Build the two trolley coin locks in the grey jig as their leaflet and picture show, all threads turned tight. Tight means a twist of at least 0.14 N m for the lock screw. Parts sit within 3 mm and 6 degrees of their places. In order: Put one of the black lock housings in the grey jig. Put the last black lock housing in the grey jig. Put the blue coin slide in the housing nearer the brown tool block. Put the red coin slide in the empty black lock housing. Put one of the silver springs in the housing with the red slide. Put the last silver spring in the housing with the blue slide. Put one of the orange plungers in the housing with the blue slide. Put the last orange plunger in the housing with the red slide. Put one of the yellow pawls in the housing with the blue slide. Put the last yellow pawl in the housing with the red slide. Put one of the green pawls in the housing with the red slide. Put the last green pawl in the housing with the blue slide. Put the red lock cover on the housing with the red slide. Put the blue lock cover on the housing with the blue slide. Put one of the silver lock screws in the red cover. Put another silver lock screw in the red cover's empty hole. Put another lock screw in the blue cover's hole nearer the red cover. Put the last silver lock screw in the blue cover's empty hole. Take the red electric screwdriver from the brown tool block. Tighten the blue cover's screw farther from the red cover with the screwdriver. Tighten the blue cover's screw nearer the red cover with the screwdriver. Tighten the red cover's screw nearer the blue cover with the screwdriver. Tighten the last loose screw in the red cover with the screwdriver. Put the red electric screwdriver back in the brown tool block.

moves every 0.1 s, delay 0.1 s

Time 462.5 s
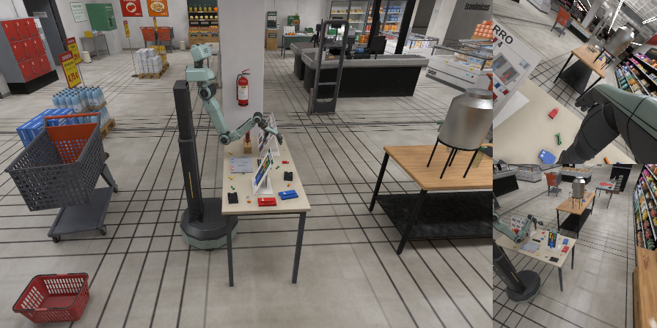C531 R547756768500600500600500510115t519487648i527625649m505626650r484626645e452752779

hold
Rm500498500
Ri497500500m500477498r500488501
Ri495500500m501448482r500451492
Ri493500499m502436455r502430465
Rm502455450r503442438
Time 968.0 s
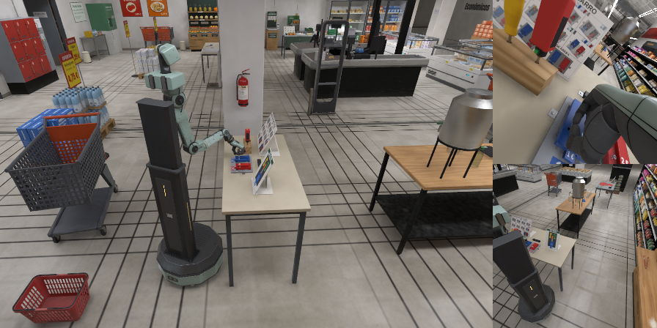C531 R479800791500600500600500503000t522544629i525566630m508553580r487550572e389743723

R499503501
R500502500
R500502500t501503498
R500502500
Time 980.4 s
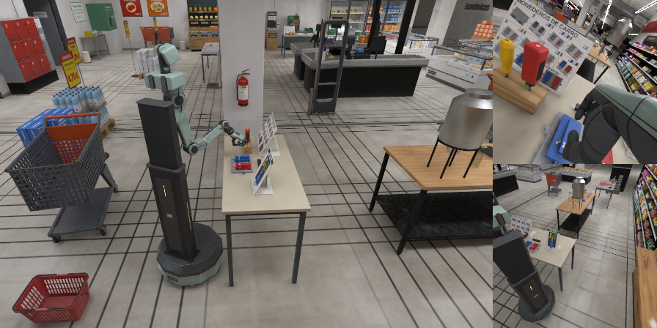C531 R480779791500599513600500502014t522532628i523577630m508552589r487549579e389744721

R500521499502500499500t500504501
R500519499502500499500t500501500i500498500m500499500
R499517499i500500501m500500501
R499515499501501500500t500500499i500499500m500501500
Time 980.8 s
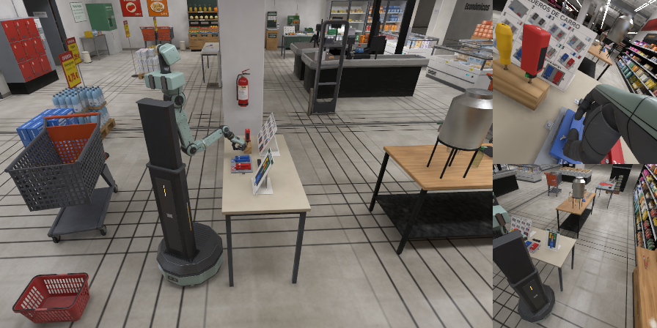C531 R480788791500599515600500501009t523535629i524576630m508552589r487549580e387744719

R500513500502501500500t500501500i500501500m500501500
R500511500
R500509499
R500507500
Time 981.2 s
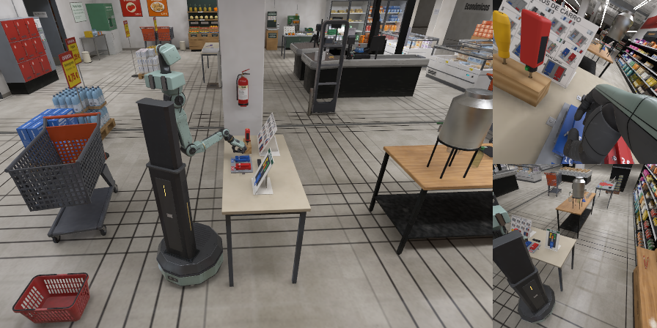C531 R480794790500599517600500501009t523536629i524576631m508553589r487549580e386744718

R500506500
R500505500
hold
hold
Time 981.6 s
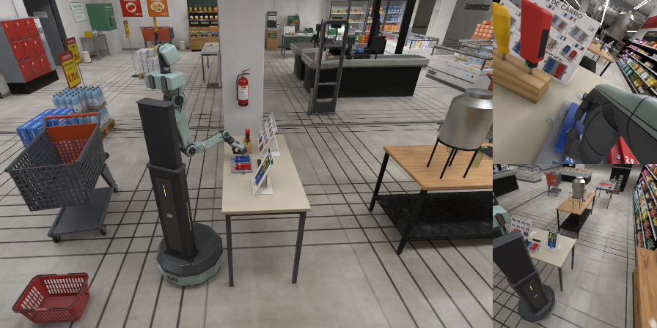C531 R480797790500599517600500500009t523536629i524576631m508553589r487549580e386745718

hold
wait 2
R500504500501500500500
R500509500502500500500
R500511499502500500500
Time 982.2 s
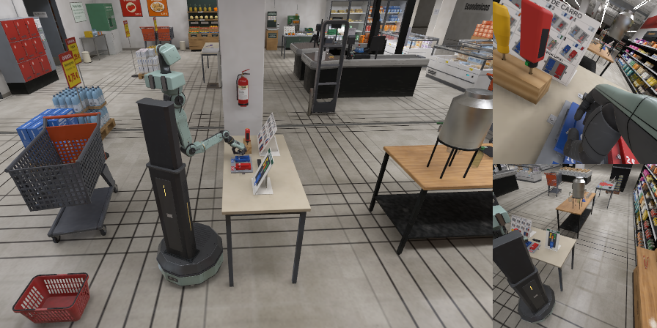C531 R480798790500598518600500500009t523536629i524576631m508553589r487549580e386745718

R500510499
R500507500
R500505500
R499505500
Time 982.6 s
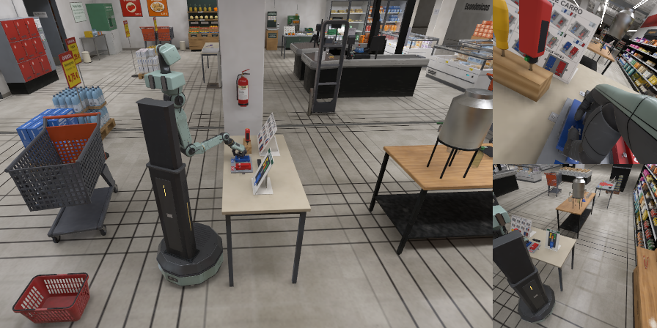C531 R480802790500598520600500500009t523536629i524576630m508553589r487549580e385745717

hold
Rt499501500
Rt500503500i500498501
Rt499505500i500497501
Ri500496501
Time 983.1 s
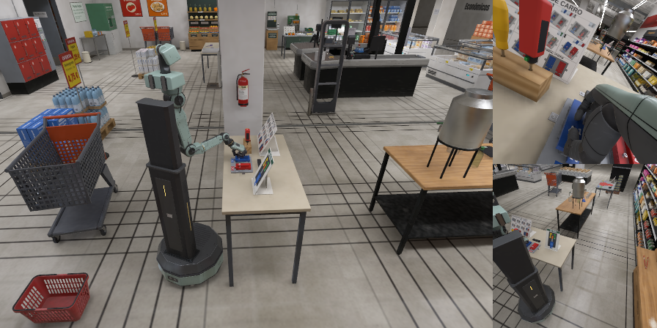C531 R480802790501598520600499500007t523538629i524575629m508553589r487549580e385745717

hold
Rt500501500i500496501
Rt500502500
Ri501496501
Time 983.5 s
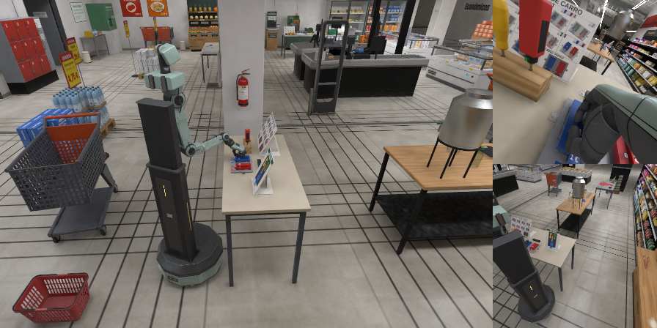C531 R480802791500598520600499500001t523542628i524571630m508553589r487549580e385745717

Rt499502501i500495500
Rt499503501
Rt499504501i500495500
Rt499504500
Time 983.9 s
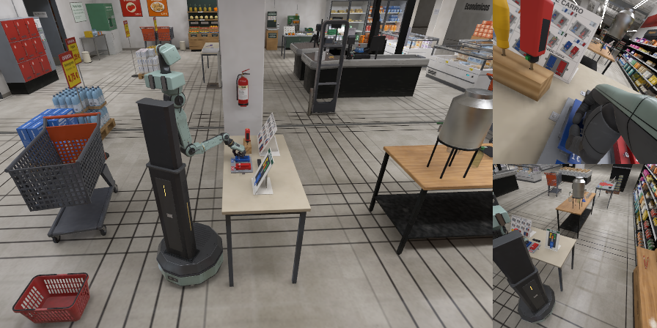C531 R480802791500598520600500501000t523544629i525565631m508553589r487549580e385745717

Rt499504500
Rt500501499i501498499
Rt500502498i501496497m500500497r500500497
Rm500500496r500500496
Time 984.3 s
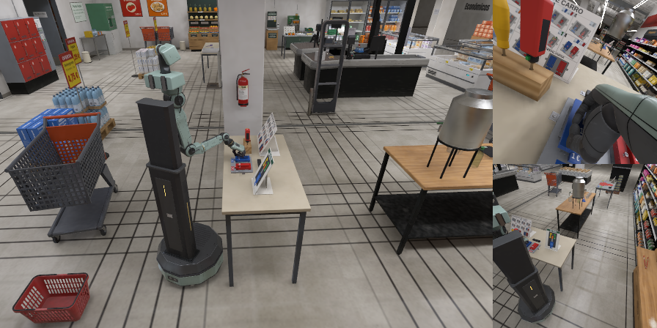C531 R480802791500598520600500500000t523545629i525564632m508553589r487549580e385745717

Rt499503499
Rm500500496r500500497
Rm500500496r500500497
hold
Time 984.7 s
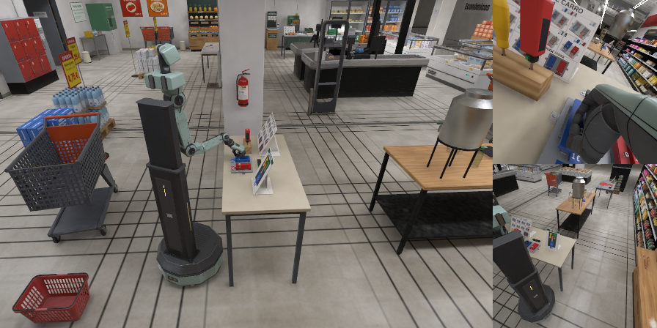C531 R480802791500598520600500500000t523545629i525564631m508553584r487549575e385745717

Rm500500497r500501497
hold
hold
R499501499
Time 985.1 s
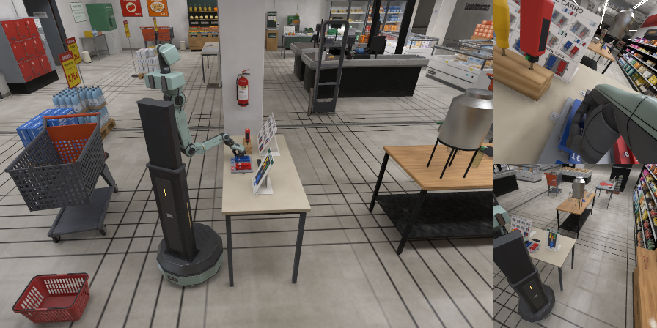C531 R480802791500598520600500500000t523545629i525564631m508553581r487550572e385745717

R499501500
R498501501
hold
R498501501t501503499
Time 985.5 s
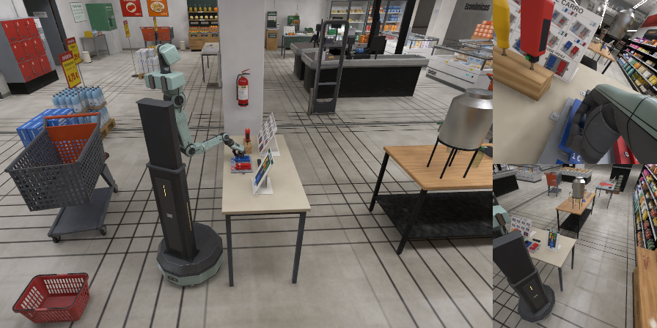C531 R479802791500598519600500500000t522546629i525564631m508553580r487550571e385745717

R498501501
R498501501i500497499
hold
hold
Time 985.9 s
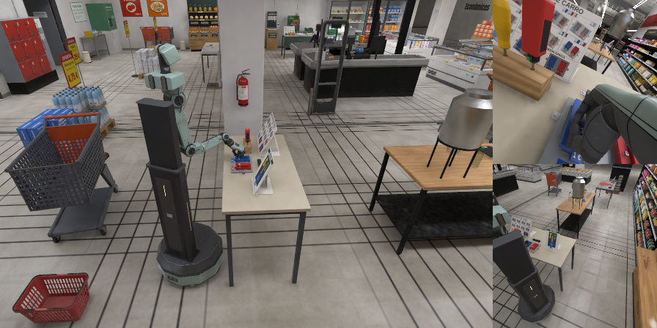C531 R479802791500598520600500500000t522546629i525563630m508553580r487550571e385745717

Rt500502499i500499500
Rt500500499i500501500
Rt500499500
Ri500501500
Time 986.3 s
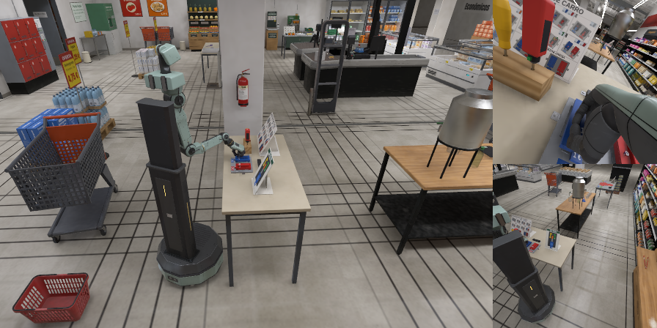C531 R479802791500598520600500500000t522546629i525563630m508553580r487550571e385745717

Rt500498500i500502500
Rt500498500
Rt500495500i499506500m500500501
Rt500495500i498510501m500499505r500499504
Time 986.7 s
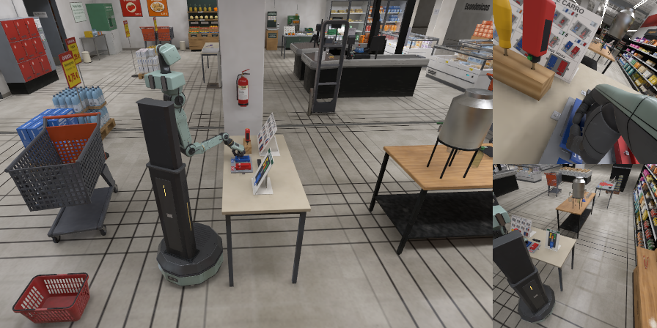C531 R479802791500598519600500500000t522544628i525565629m508553580r487550571e385745717

Ri498509501m500499506r500499506
Rt500499500i499504501m500500506r500499506
Rm500500503r500500504
Ri500499500m500500503
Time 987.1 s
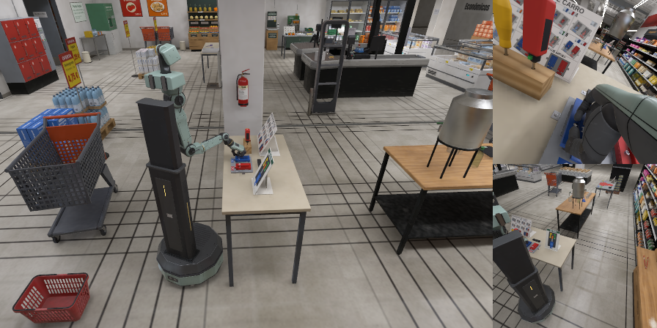C531 R479803791500598519600500500005t522539628i524575631m508552586r487549577e385745717

R500499500r500500502
R500497500i500499500
R500494500
R500491500
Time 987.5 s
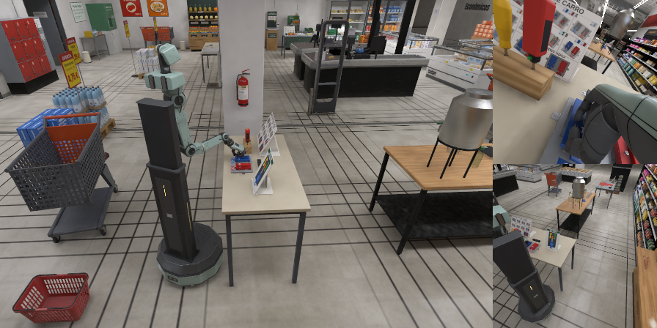C531 R479802791500598519600500500004t522540629i524574631m508552589r487549580e385745717

R500489500
R500489500
R500492500
R500496500
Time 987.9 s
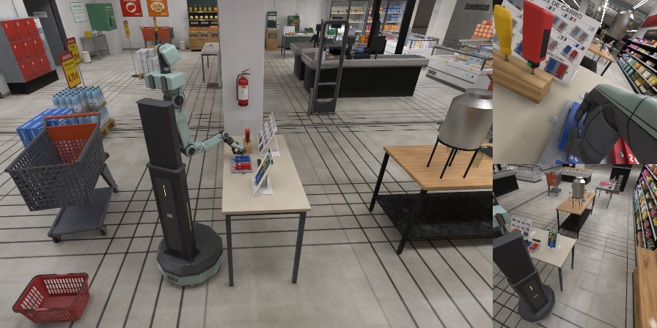C531 R479798791500598520600500500004t522540629i524574631m508552589r487549580e385745717

hold
hold
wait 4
R500500501493499500500t500498500i500502500
R501501502486498499500
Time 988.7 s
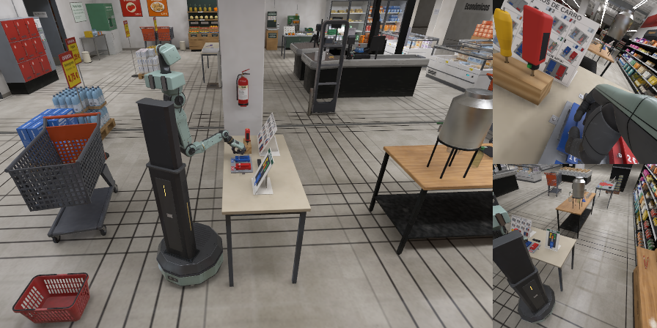C531 R479797791500598518600500501004t522540629i524574631m508552589r487549580e386744718

R501501503483498499500t500498500
R501501502483498499500
R501500502483498499500
R501500502483498500500
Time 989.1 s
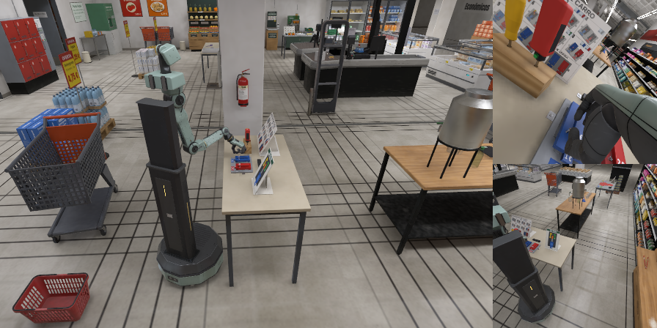C531 R479797791501600496600499504007t522538629i524575631m508552589r487549580e390743724

R501500502483498500500
R501501502483497499500
R500501503483497499500
R500501502483498499500
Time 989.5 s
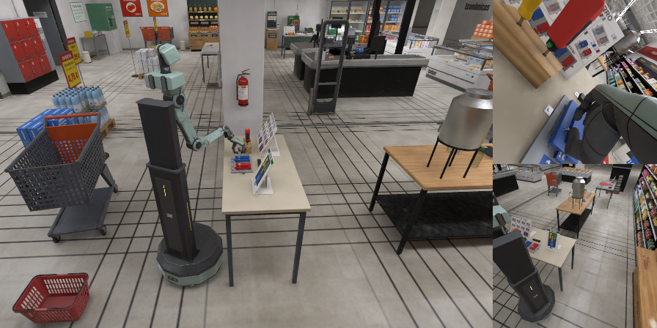C531 R480797791503596471600499507007t522537629i524575631m508552589r487549580e395740733

R501501502484498499500
R501501502485498500500
R501500501491499500500
R500500501
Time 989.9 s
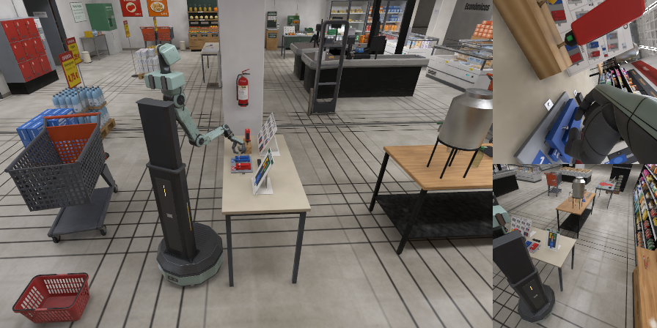C531 R480797791506585448599500511007t522537629i524575631m508552589r487549580e399737743

hold
R500500500500500500500
hold
R500500500
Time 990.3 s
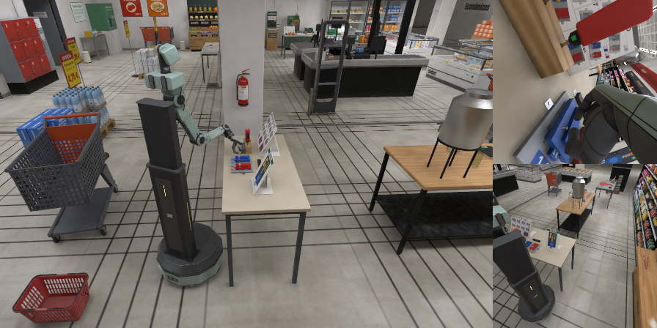C531 R480797791506584446599500511007t522537629i524575631m508552589r487549580e399736744

hold
hold
R500505498
R500510497
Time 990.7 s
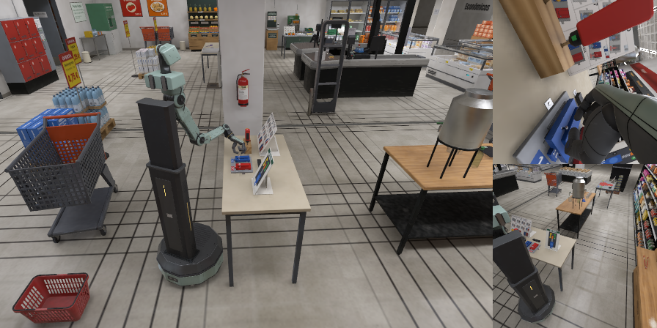C531 R480797791506584446599500511007t522537629i524575631m508552589r487549580e399736744

R501511497
R501508498
R500505499
R500504499
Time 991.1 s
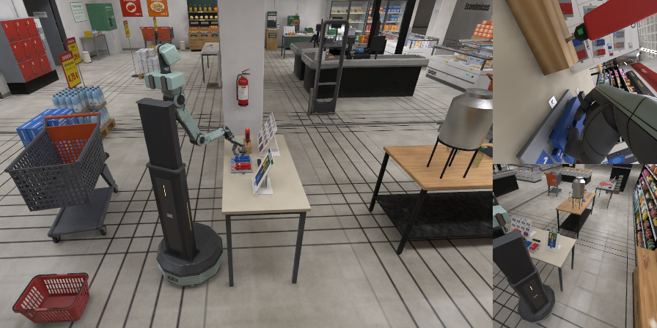C531 R480802790506584446599500511007t522538628i524575631m508552589r487549580e399736743

hold
Rt501499501
Rt501501501i500498500
Rt501504501i501495500
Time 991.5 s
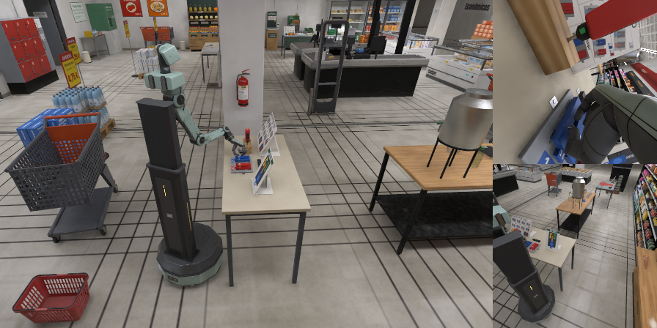C531 R480802790506584446599500511007t522538628i524575631m508552589r487549580e400736744

hold
Ri500495500
Rt499502501i500495500
Rt499502500i500495500
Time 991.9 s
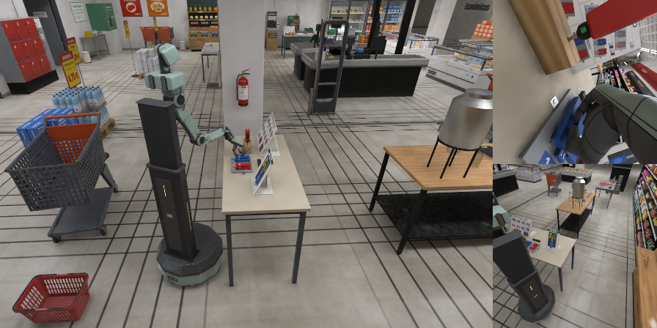C531 R480802790506584446599500511000t523542628i525570631m508552589r487549580e399736744

Rt499497500i501495500
Rt499500499i500499499
R500500499t500501499i501499498m500500498r500500497
Rt500503500i500498499m500500496r500500496
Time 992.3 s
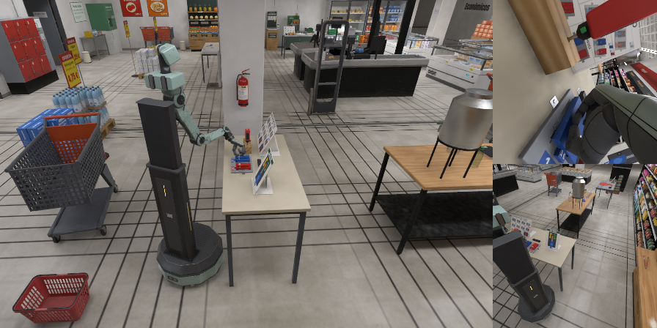C531 R480802789506584446599500511000t523542628i525565631m508552589r487549580e399736744

hold
Rm500500497r500500497
Rm500500497r500501497
hold
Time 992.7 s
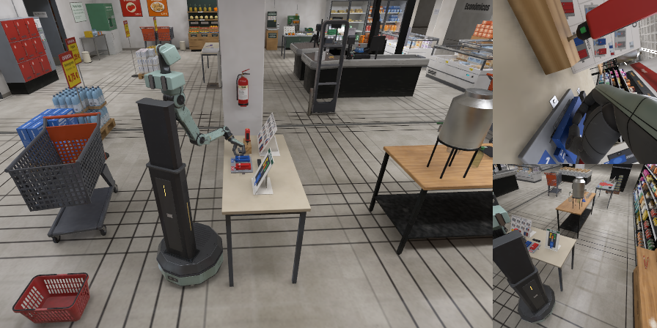C531 R480802789506584446599500511000t523543629i525565631m508552585r487549575e399736743

Rt499503499m500501498
Ri500498499m500501498r500500499
Rr500500498
Rm500500498
R499500500
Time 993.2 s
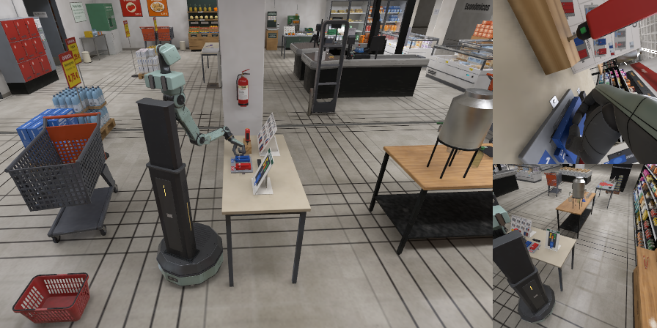C531 R480802790506584446599500511000t523543629i525565631m508553582r487549573e399736744

R498499501
R498499501
R498499502m500500501
R497499503i500499499r500500501
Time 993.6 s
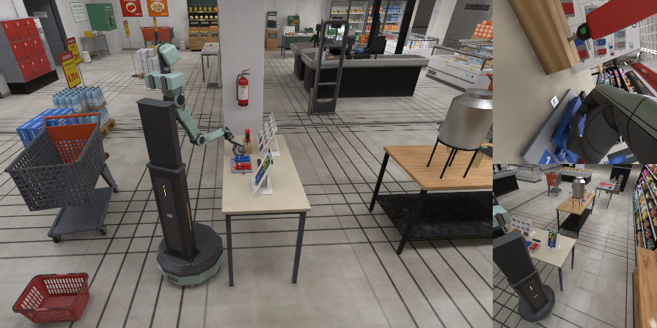C531 R480802790506584446599500511000t522543629i525565631m508553580r487549572e399736744

Rt501503499i501498499
R498500502m500500501
hold
Ri500497499
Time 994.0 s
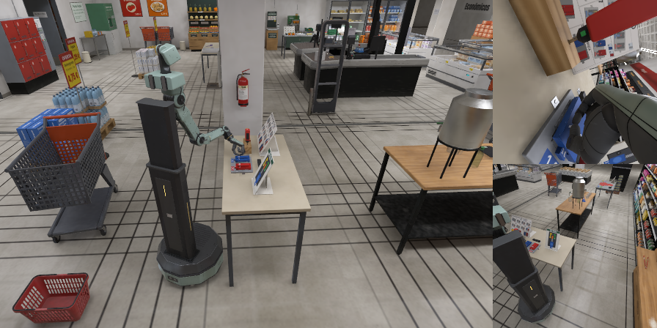C531 R479802791506584446599500511000t522544629i525565631m508553581r487550572e399736744

hold
hold
R498501501
Rm500500499
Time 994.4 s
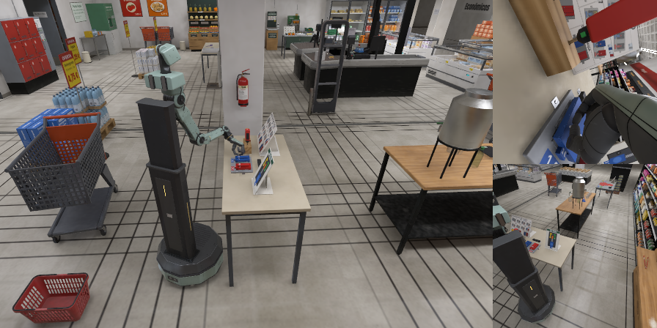C531 R479802791506584446599500511000t522545629i525565631m508553582r487550572e399736744

R498501501r500501499
R497501502
Rm500500499
hold
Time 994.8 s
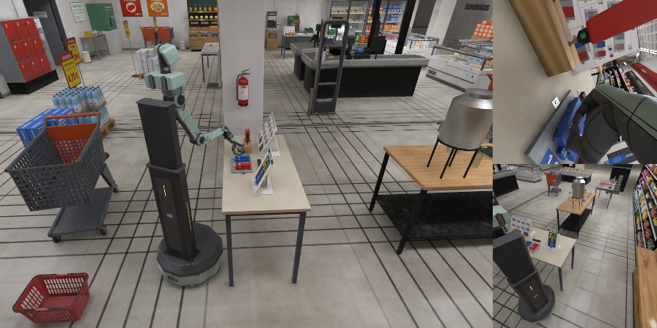C531 R478801792506584446599500511000t523544629i525565631m508553581r487550572e399736744

Rt500503498
hold
hold
R500502499
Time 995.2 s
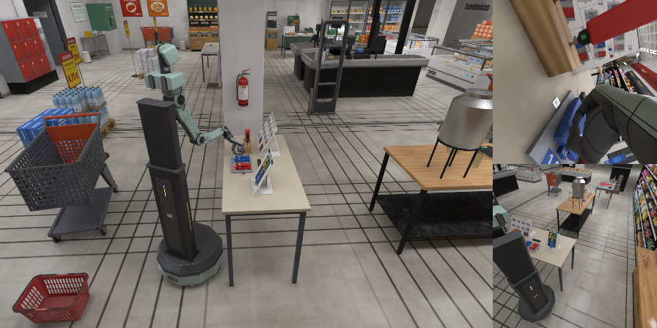C531 R478801792506584446599500511000t522544629i525565631m509553580r487550572e399736744

hold
Rt500501500i500498499
hold
Rt500499501i500501500m500500502r500499502
Rt500496501i499507501m500498504r500498505
Rt500494501i499510501m500498506r500499507
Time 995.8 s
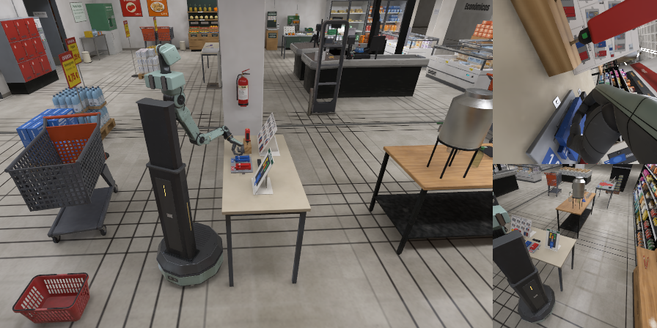C531 R478802791506584446599500511000t523546628i525563630m509553581r487550572e399736744

Rt500494501m500498505r500499506
Rm499500503
Rm499502504
hold
